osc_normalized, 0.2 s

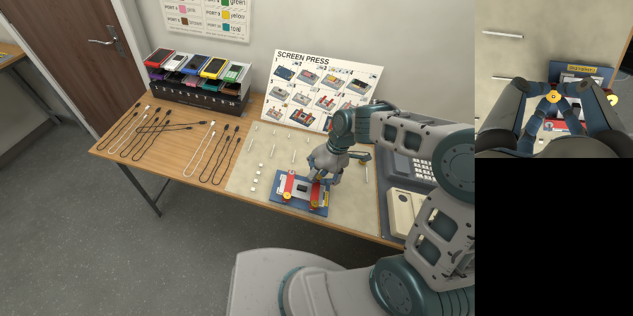R 438 -60 59, 0 0 -100, -65 76 0, 21, tips 0 -20 157, 19 0 157, 0 20 157, -20 0 157. Base. Camera 13 173 688, 59 8 -80, 13 -99 0

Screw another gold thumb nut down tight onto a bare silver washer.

[0.006, 0.002, -0.001, -0.001, -0.003, -0.682, 0.93, 0.000, 0.023, -0.016, -0.025, 0.000, -0.019, 0.000, -0.031, -0.013, 0.025, 0.000, -0.019, 0.000, 0.000, 0.000]
